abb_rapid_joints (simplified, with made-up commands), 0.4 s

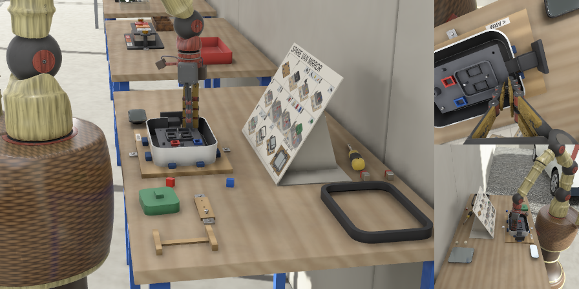R joints -3 2 38 108 0 31 43, 470 25 59, 0 0 -100, 63 77 0, 8. Torso joints 229. Base. Camera -467 -1617 658, 50 80 -33, 85 -53 1
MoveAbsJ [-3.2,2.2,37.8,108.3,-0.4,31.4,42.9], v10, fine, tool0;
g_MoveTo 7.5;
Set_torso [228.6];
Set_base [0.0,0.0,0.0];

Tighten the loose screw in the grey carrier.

MoveAbsJ [-3.5,2.6,37.9,107.9,-0.6,31.4,61.9], v10, fine, tool0;
g_MoveTo 0.0;
Set_base [0.2,0.1,0.0];
